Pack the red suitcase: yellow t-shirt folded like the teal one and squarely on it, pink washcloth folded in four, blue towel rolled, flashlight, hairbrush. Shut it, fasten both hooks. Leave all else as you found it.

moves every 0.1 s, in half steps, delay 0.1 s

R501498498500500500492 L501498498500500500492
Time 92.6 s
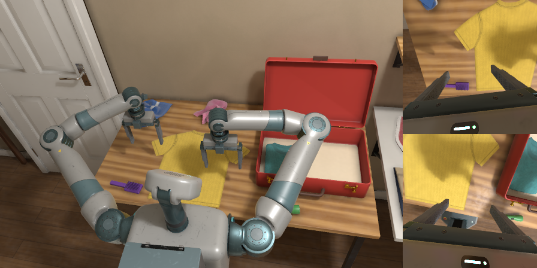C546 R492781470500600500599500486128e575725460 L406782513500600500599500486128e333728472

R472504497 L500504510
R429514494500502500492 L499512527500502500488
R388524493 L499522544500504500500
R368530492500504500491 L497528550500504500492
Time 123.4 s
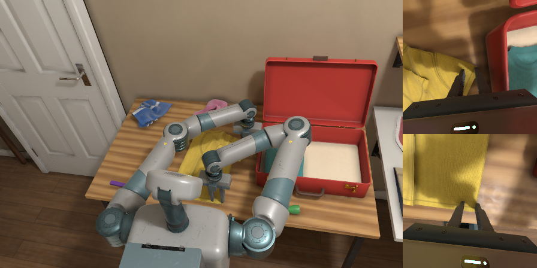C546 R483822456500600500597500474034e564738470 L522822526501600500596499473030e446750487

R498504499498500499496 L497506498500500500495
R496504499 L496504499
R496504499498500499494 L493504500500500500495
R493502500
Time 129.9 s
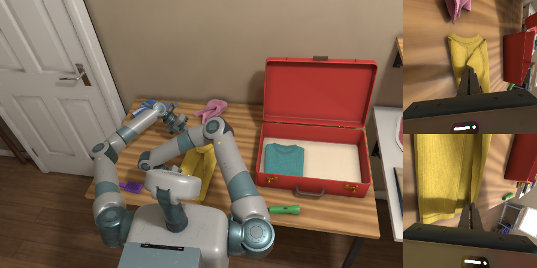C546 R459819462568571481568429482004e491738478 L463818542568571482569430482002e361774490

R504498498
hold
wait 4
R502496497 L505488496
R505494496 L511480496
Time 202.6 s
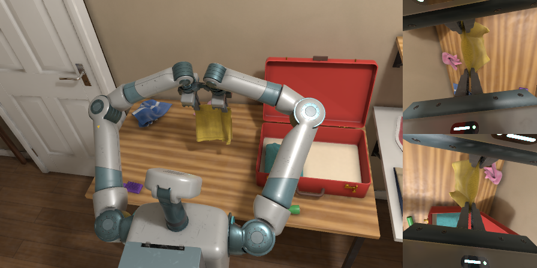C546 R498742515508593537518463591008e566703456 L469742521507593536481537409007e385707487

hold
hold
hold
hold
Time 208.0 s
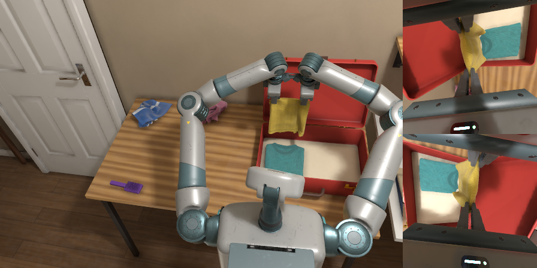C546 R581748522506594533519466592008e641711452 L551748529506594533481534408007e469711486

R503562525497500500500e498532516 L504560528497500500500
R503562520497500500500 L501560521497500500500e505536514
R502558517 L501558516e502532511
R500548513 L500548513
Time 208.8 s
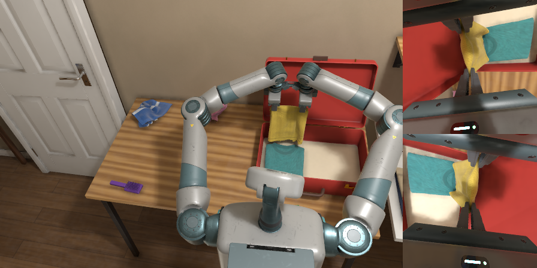C546 R583766530506595531519469593008e642720455 L553766536506595531481531407007e470721489

R500522500500500500500 L499522502
R496518495 L498520496
R497514488 L497514488
R494512478 L494512478
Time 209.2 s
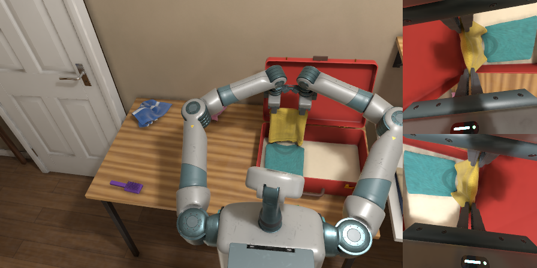C546 R583770530506595531519469593008e642722456 L553770536506595531481531407007e470724490

R493510470 L493510470
R491510463 L493510462
R491512458 L491512458
R491518453 L489518452
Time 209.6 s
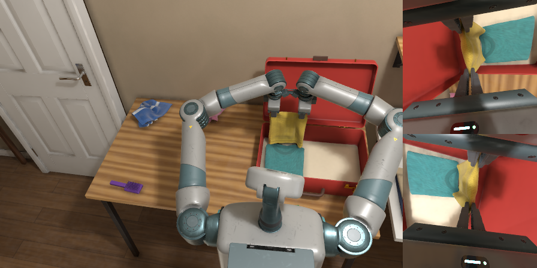C546 R582772526506595531519469593008e644724455 L552772532506595531481531407007e468725490

R490522447 L487524448
R488528443e517508490 L486528442e478510503
R488532440 L486532439
R488534440 L488534440
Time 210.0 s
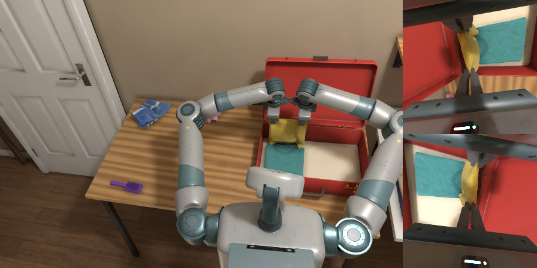C546 R580776518506595531519469593008e648725453 L551776524506595531481532407007e464727491

R486536442 L489538442
R488538446 L488538446
R489540449 L489540449
R490542450 L487540450
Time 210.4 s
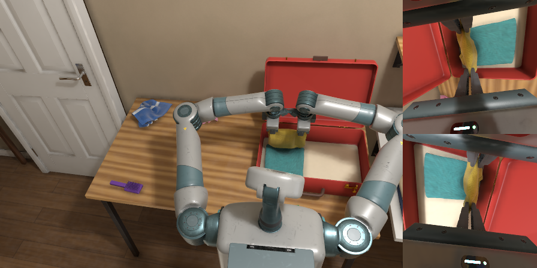C546 R579782509506595531519468593008e650727452 L549782515506595531481532407007e461729491

R490542450 L490542450
R489542452 L489542452
R489542452 L490542450
R489544452 L489544452497500500500
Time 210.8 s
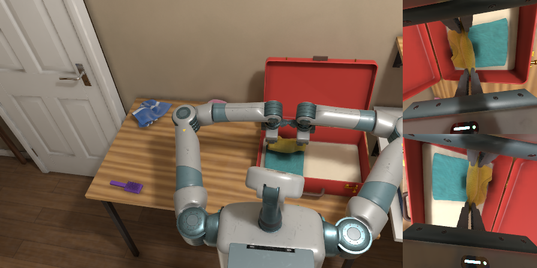C546 R577790501506595531519468593008e652730451 L547790507506595531481532407007e459732492

R491544453497500500500 L489544452
R491544453e504516501 L489544452
R489546452494500501500e503520502 L489546452497500500500e498522503
R490546450494500501500 L489546452494500501500
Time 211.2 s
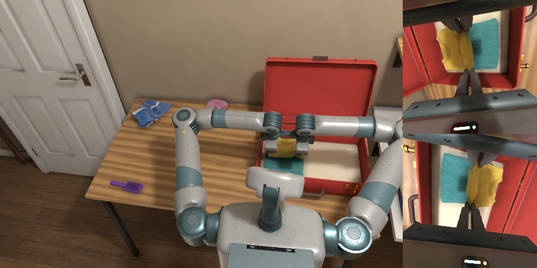C546 R576797493506595530519469593008e653734451 L546797499506595530481531407007e458736493

R490546450494500501500 L489546452494500501500
R491546453494500501500 L489546454492500501500
R490542457494500501500 L491542456
R492534464 L492534464
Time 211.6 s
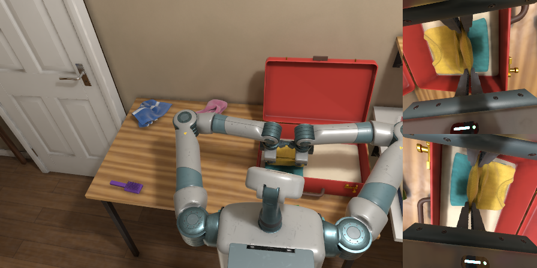C546 R574805486505596527519472594008e653737452 L544805491505596527481528406007e458740493

R493524472 L495526471
R496518479 L496518479
R496512485 L496512485
R497506490 L496506492
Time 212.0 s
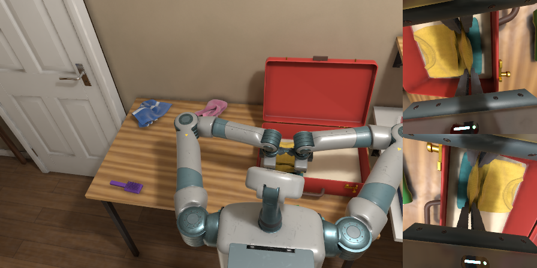C546 R573810481505597526519474595008e653740453 L543811486505597526481526405007e459744493

hold
hold
hold
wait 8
R498498499494500501500 L500500497493500502500
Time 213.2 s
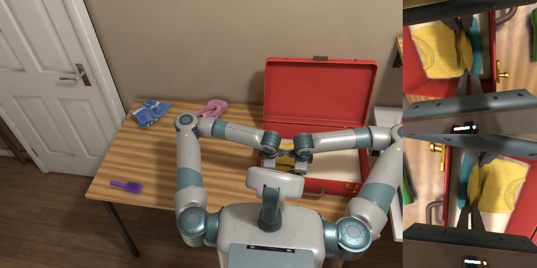C546 R573811480505597525519474595008e653741453 L543811486505597526481526405007e459744494

R498498499489500502509 L500498497489500502509
R498498499485500504500 L500498497485500504500
R498498499485500504507 L498498499483500502511
R498498499485500504500 L498498499485500504500
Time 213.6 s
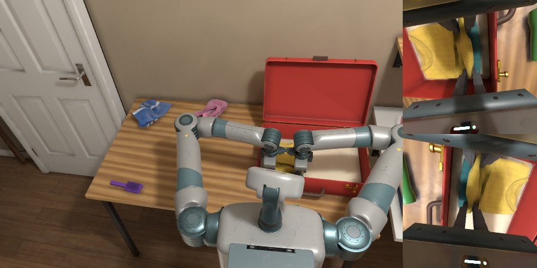C546 R573811480504598520519480596024e653741453 L543811485504598520481520404024e459745494

R498498499488500503508 L498498499486500502508
R498498499489500502500 L498498499489500502500
R500496497492500501500 L500496497492500501500
R498494496492500501500 L500494497494500501500
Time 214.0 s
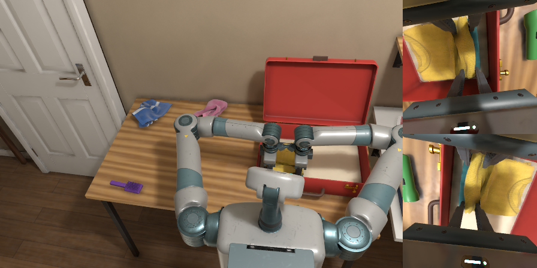C546 R573811480502599512520488597032e654742453 L543811485502599512481512403032e458746494

R498490496 L498490496494500501500
R498484496 L498484496
R498478496497500500500 L498478496497500500500
R499472494497500500500 L499472494497500500500
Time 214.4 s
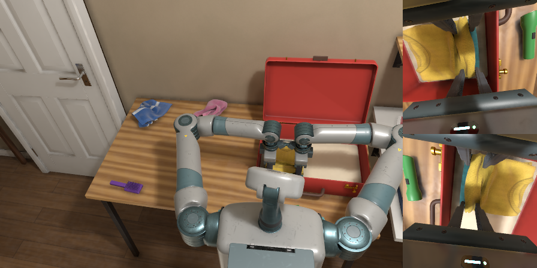C546 R573810479502600509520491598032e653741453 L543810485502600509481509402032e458745494

R498470493494500501500 L498470493496500502500
R499468492 L499468492494500501500
R497466490494500501500 L497468490494500501500
R496464489494500501500e496478499 L496464489494500501500
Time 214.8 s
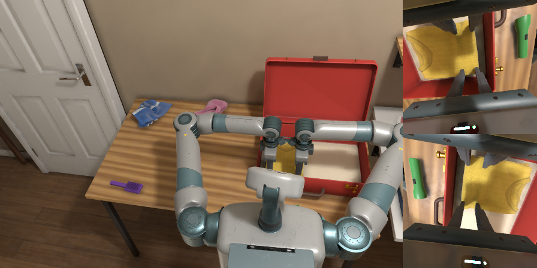C546 R573805478501600507520493598032e653739452 L543805484501600506480506402032e459743493

R497460490494500501503e497476498 L496460489494500501503
R498458493e497476498 L498456493
R500454497e498476496 L498454496
R500452500e498474496 L499452502
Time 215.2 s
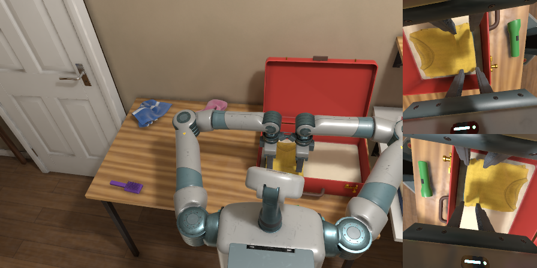C546 R572799477501600504520496598035e653735452 L543799483501600504480504402035e458740493

R500448503500500500505 L498448503500500500505
R502444504 L498444506
R502444507 L500444507
R501458506 L500460507
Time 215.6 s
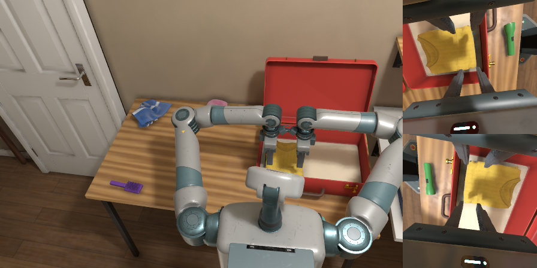C546 R573790478501600504520496598040e653730451 L542790484501600503480503402040e458735492

R500478503
hold
L498498499
hold
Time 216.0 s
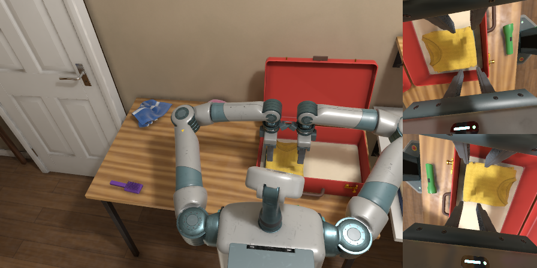C546 R573787479501600504520496598040e652728450 L543787485501600503480503402040e459732492

hold
B501502500
B504510500
B508521500
B512532500
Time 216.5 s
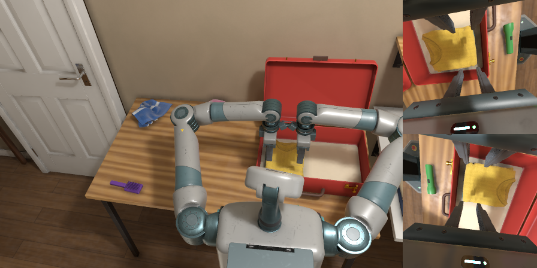C546 R572787480500600504520496598040e651728451 L541786486500600504480504402040e457732492

B515542500
B519550500
B521557499
B523561499
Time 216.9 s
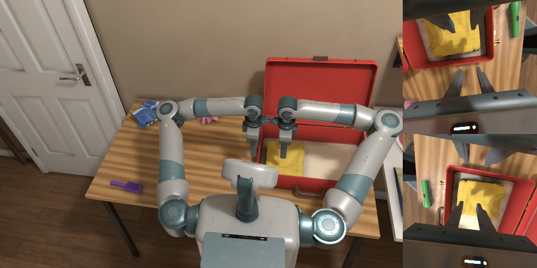C546 R554787489501600504520496598040e636728459 L523787495501600503480504402040e442732501

B524565500
B525566500
B524565500
B523561500
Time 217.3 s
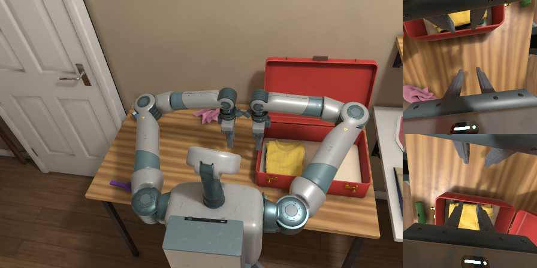C546 R529787503501600504520496598040e612728472 L499787509501600503480503402040e418732514

B521556500
B519550500
B515542500
B512532500
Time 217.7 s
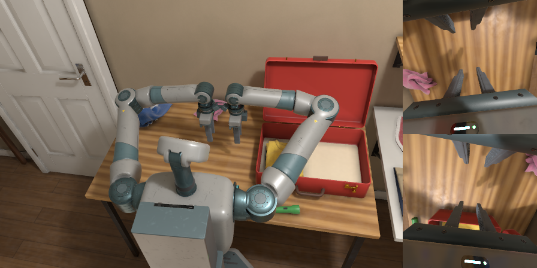C546 R508787514501600504520496598040e590727484 L477787520501600503480503402040e396732526

B508521500
B504510500
hold
hold
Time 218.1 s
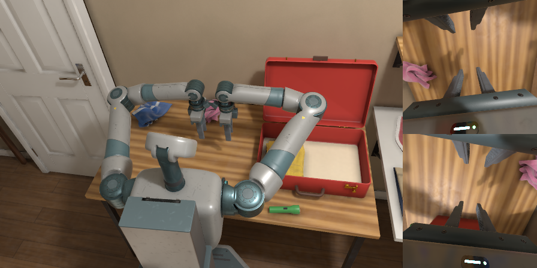C546 R501787518501600504520496598040e580727489 L470787524501600503480503402040e387732531

hold
hold
R496498499
L498498499
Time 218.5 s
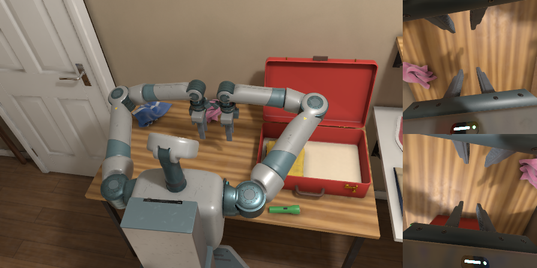C546 R501787518501600504520496598040e581728489 L471787524501600503480503402040e387732531

hold
hold
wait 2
R492498527504512501500 L481498531503490500500
R485498556506524502500 L466498562507482498500
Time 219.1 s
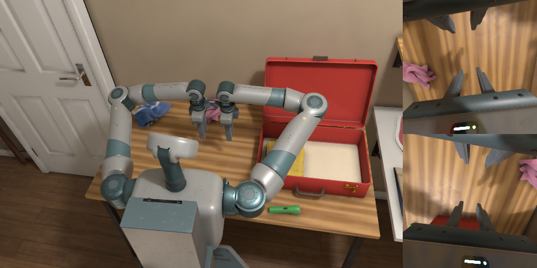C546 R501787518501600504520496598040e581727489 L471787524501600503480503402040e387732531

R480498580509534502500 L451498591508474496500
R475500586509536502500 L446500597509472494500
R476498587510538503500 L445500599509472494500
R478498586512538504500 L447498596510472497500
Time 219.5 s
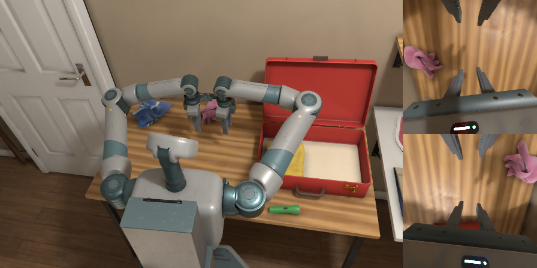C546 R498787531501600508537493592040e576728493 L464787538502600508494508400040e380733531

R479498587512538504500 L449496597510472497500
R479498587512538501500e457496527 L449496597510472497500
R479498587510538503500e455494526 L448498599511472496500
R478498581512536501500 L449498594511472496500
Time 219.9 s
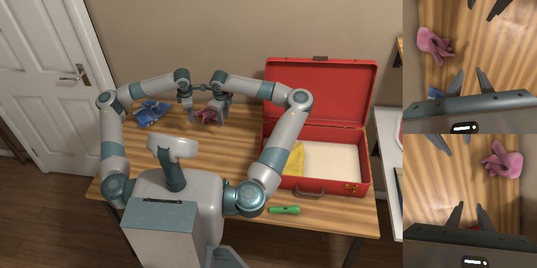C546 R495787545501599513557489581040e570728497 L455786555503599513511512401040e372734530

R484498558509524502500 L465498566
L482498534506490499500
hold
R501496498502502501500
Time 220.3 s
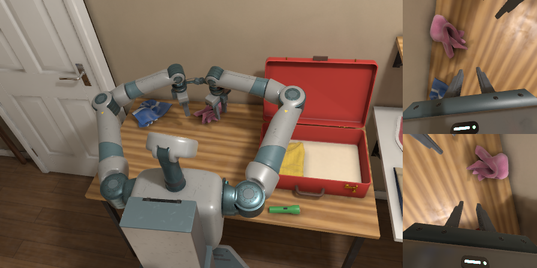C546 R492787555503599517567486572040e564727501 L450787566503599517521516403040e368735529

hold
hold
hold
R500500510496486505500 L501500518492512497500
R497504523491474508500 L501504538486526495500e509514504
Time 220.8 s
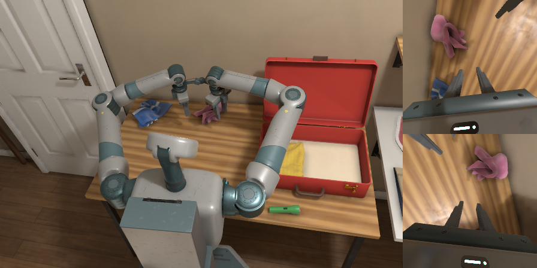C546 R492786555502599517568486572040e564727501 L450787566502598517521516404040e368735529

R497508533489466512500 L501508556480536493500e520518507
R495510539488466513500 L502512560482538491500
R494510538489466512500 L502514557483538492500
R492512537490468510500 L505514554486538492500
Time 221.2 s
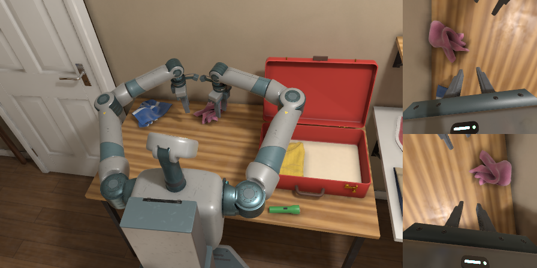C546 R492788560495599511556494583040e563731502 L450788573508599507505506400040e371737530

R492514537494470508500 L505518549489536494500
R491516538495472506500 L505520549491536496500
R493518540496474505500 L506522545495534496500
R491520538498476503500 L506522542497534498500
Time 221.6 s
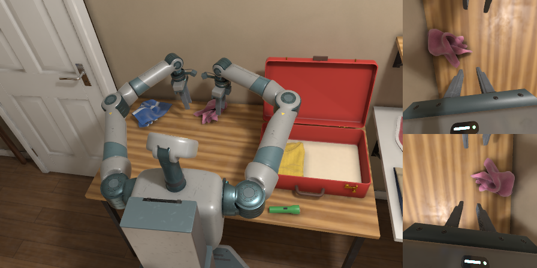C546 R491790566488599504541501591040e560735505 L451791582512599497484498401040e378741532

R491522538500478503500 L505526539501532498500
R488524539502480501500 L508528539503532500500
R487526540503482500500 L511532536503530500500
R484530541504484498500 L513536532503530500500
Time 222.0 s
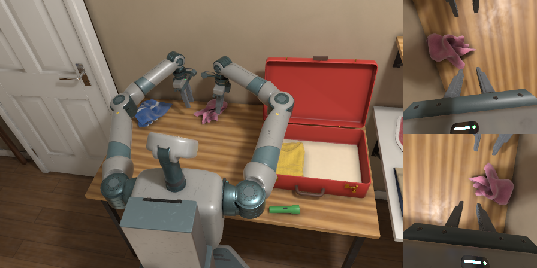C546 R489794573486599501528503596040e554739508 L452795590512599493465497406040e386743533

R484536541504486498500 L515540529504528498500
R484536538506488499500 L515540526504528498500
R489526527503490500500e467514510 L512528517
L507514508503510500500
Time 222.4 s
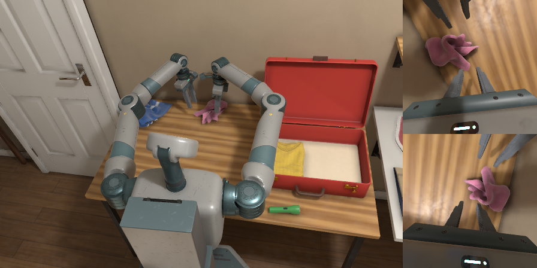C546 R487800580486599501519501598040e546742511 L454802595512599492450499414040e394746533

hold
hold
hold
hold
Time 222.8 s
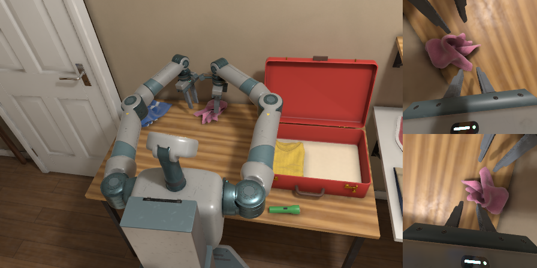C546 R486802582486599501517501599040e544742512 L455804596512599492446500416040e396747534

R508494489500504500500 L502508501506514502497
R517490480500506500500 L505516504511526506500
R525486474500508500500 L506524505512536507500
R529484469499510502500 L509526504512536507497
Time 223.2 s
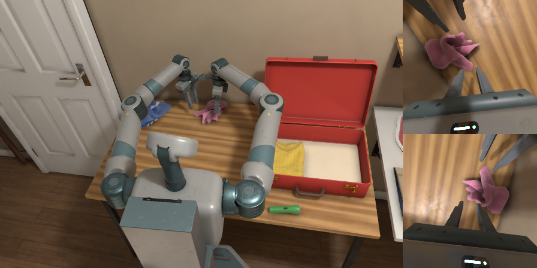C546 R487801581487599502518501598040e546742511 L455805597510599494441501419037e397748534

R529484465499510502500 L508528503511532506500
R530482460497512500500 L505530504512526504500
R530482457497514500500 L504528501508520503500
R531480456497516500500 L504528501506514502500
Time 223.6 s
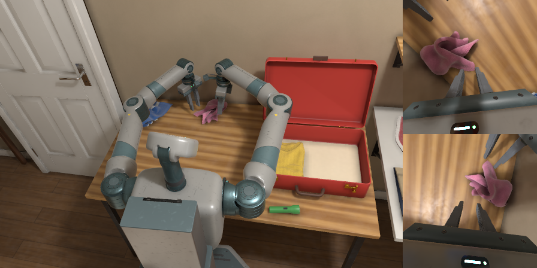C546 R492799576486599502524501597040e554741508 L457810598506600499427503432034e398750534

R533478453497518500500 L503528500
R534478448497520500500e551488473 L504528498503502500497e511510498
R536476442497522500500e553484470 L501528498501500498497
R535476441496522499500e553486467 L500524497500500500497
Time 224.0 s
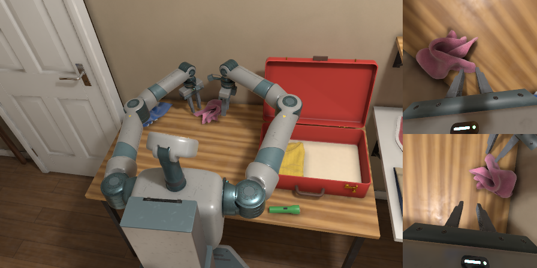C546 R497796569486599502533502594040e563740504 L457816599505600501423504437034e398752534

R527482455497516500500e533490480 L500516497500500500497
R514490475497510500500
hold
hold
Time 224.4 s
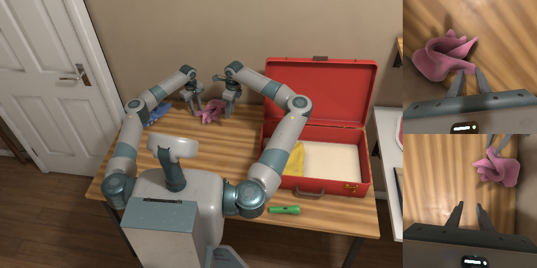C546 R502793561486599503543504590040e570737499 L458819598505600501423504437031e398753534

hold
hold
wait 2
L500502497
L500510497
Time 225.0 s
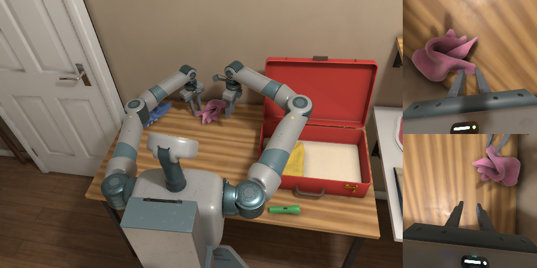C546 R502793561486599502544504590040e570737499 L458819599505600501423504437031e398753534

L500518497
L500520497
L500520497
L500518497
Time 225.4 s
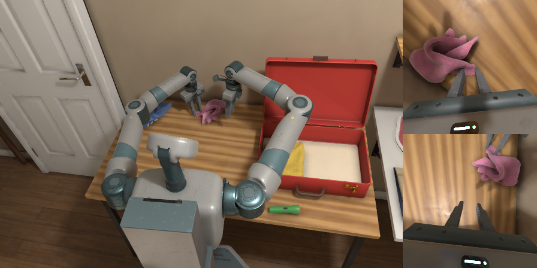C546 R502793561486599502544504590040e570737499 L458821599505600501423504437031e398755534

hold
L498510499
L498508499
hold
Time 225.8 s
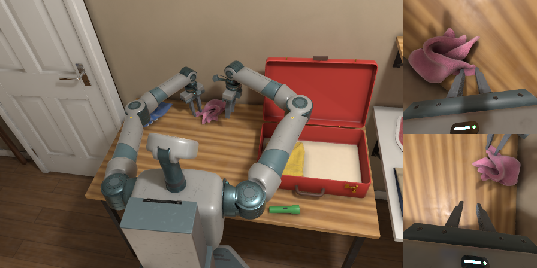C546 R502793561486599502543504590040e570737499 L458822599505600501423505437031e398755534

hold
L500506497
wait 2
L498506499500500500496
hold
L500506500500500500494
